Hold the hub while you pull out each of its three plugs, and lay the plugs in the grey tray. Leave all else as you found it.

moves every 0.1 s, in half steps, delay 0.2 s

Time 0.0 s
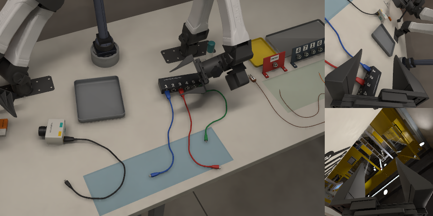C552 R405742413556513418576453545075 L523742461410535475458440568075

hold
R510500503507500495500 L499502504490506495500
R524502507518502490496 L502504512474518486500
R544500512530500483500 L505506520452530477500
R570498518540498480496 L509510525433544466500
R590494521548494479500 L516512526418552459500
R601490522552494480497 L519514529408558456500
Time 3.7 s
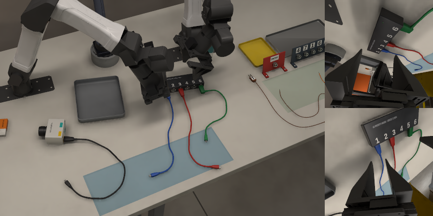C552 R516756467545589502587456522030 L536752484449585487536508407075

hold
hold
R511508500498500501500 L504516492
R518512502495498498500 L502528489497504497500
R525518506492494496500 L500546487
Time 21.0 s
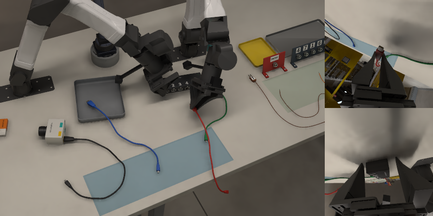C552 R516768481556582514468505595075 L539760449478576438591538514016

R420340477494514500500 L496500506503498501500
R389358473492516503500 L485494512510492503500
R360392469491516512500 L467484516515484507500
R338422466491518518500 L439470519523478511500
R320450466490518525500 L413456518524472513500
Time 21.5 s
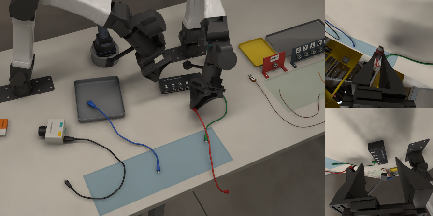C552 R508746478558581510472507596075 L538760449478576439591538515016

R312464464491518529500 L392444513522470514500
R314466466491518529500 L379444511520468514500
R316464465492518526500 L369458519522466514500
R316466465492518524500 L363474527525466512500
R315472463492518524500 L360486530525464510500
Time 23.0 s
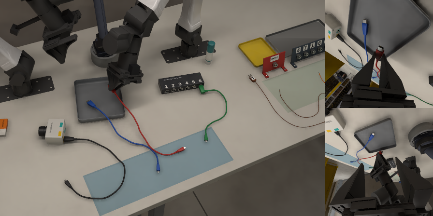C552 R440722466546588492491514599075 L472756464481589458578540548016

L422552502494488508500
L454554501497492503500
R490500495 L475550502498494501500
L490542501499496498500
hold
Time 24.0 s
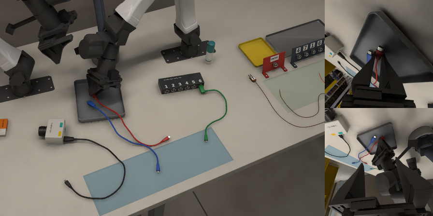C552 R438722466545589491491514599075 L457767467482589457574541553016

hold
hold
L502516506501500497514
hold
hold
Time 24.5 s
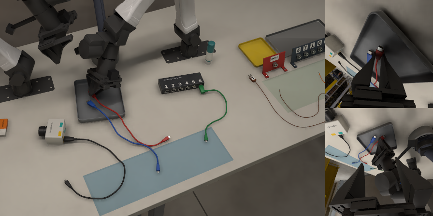C552 R438722466545589491491514599075 L457767467482588457574541553018

L508520510502500495500
hold
hold
R492500496 L517496513506500492500
R495500498 L528468513506502487500
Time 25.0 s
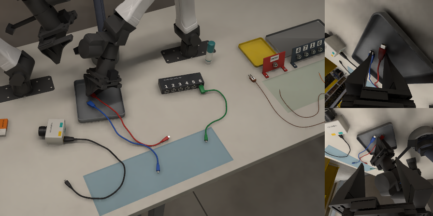C552 R438722466545589491491514599075 L456766466480588456574543553030

L550432516506506481500
L575402520506512475500
L602394519505518473500
L626406519505524473500
L655442526510526469500
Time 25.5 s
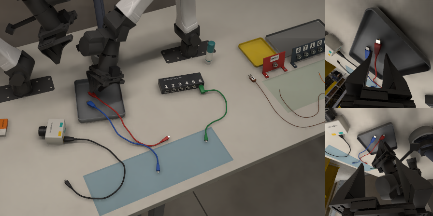C552 R438722466545589491491514599075 L461762468485590459577536552030

R499500498500500500500 L676480538517528464500
R527506503501500496500 L682502546522530465500
R560514509503498490500 L684516554526532465500
R604526519505494485500 L680514553525534470500
R645538527509490482500 L672510550525536474497
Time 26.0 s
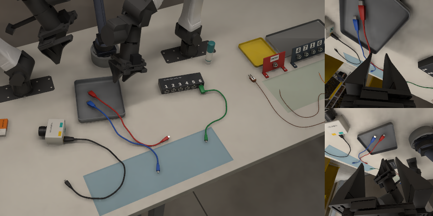C552 R438722466544589491491514599075 L483751468493592461585526546030

R669552536510488481500 L666508545522538479497
R682556540510486481500 L662508545522540484500
R684554541511484477500 L662510545523540488500
R682550542511482477500 L661514543522540490500
R682544542510482475500 L660518539521540495500
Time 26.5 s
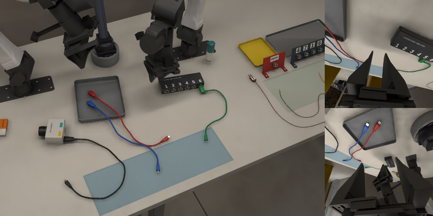C552 R460730470548588497486512598075 L514752472502596472592510538027

R682542540508482476500 L655524537520538497500
R683540539508480476500 L640530531516532498500
R688532540507480472500 L621536523515528501500
R690526541508480470500 L590540521513520502500
R689530542507480472500 L561546517512514504500
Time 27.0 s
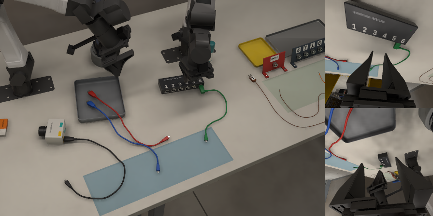C552 R482740474551586503480508598075 L539754474503598479595504532027

R683538544508480476500 L534540511508510506500
R676544542507482478500
R659546537507484483500 L505518502501506504500
R639546534505484485500
R609540527
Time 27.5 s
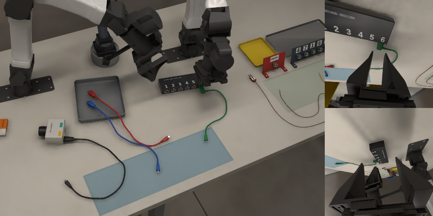C552 R509748479558581510473507596075 L549759477502599485596503527027

R582532522
R555520519
hold
hold
hold
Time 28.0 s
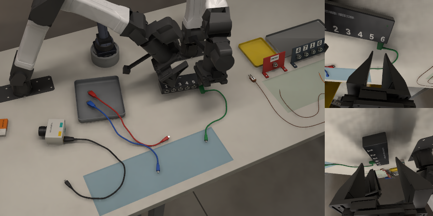C552 R523756481559579514469507595075 L549760477501599485596503526027

R527502512504496492500 L501512497500502500500
R532514514504498492500 L502514495498502501500
R534532513 L502524495
R534550513504498494500 L502534499
R528560513 L499544504
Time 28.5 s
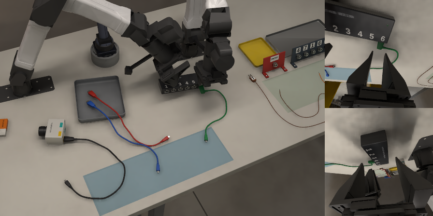C552 R525756482561578514469507595075 L549760476501599484597503526027

R522564514504500499500 L499548509501500504500
R511560513503500501500 L499548509501500504500
R502556512502500506460 L498542505501500504500
R497548510502500506460 L497538503
R495538510502500506460 L497532503501500502500
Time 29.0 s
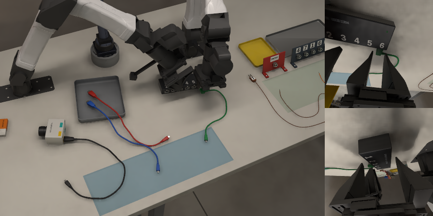C552 R529763482562577515469507595070 L549766478501599485596503526027

R496532506501500504460 L495528504501500502500
R496532506501500504490 L496522506503500501500
R496532506501500504490
R496532506501500504490 L496516506
L496516506503500503473
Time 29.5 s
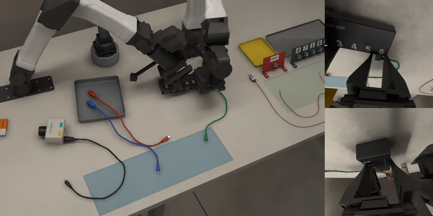C552 R529764483562577515469506595050 L548768478501599485597503526027

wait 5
R436576518503494533500 L509500459483500495500
R380616534506488559500 L523484414466498489500
R332646553511480581500 L537464358443498482500
R293666575517474598500 L552440304420498477500
R279670590523468602500 L565414257398498470500
R275668602528464603500 L576386215380498466500
R276666604 L582362185365498460500
L588342164355498456500
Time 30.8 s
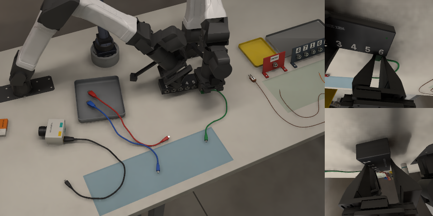C552 R528765484560578516467505594050 L549769478501599485596503526014

L586338160353502454500
R278664599 L581342169356504453500
R285664582522470598500 L567368233382498465500
R300664558514480595500 L521446410458490489500
R328652529506492583500 L487542560525492510500
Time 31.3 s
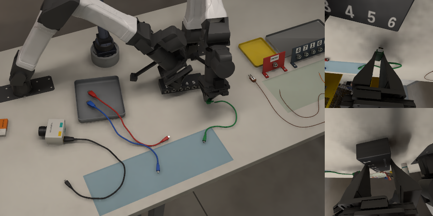C552 R528765484560578517467505594050 L554762454510588455597502525014

R356640506500500572500 L472586633558496520500
R361636502499502568500 L470588638560500519500
R361636502 L473570617550502516500
R362636504
hold
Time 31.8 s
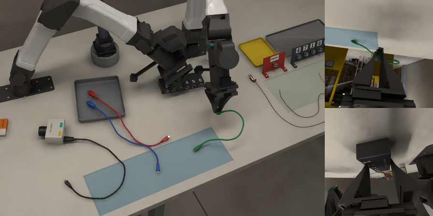C552 R528765484560578518465506594050 L556757446514581443596502527014

L494510525
hold
hold
R420586507501500540500 L499502509503500501500
R469542509502498516525 L502500506502500499500
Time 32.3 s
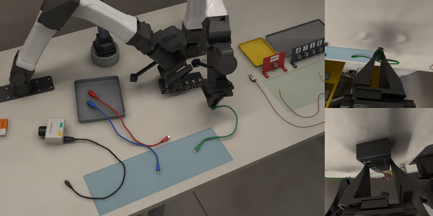C552 R528765484560578517465506594050 L554762454510588454596502527014

R480532509501498510500 L501500504
R480532509
R491520510
R496508508
R492490507
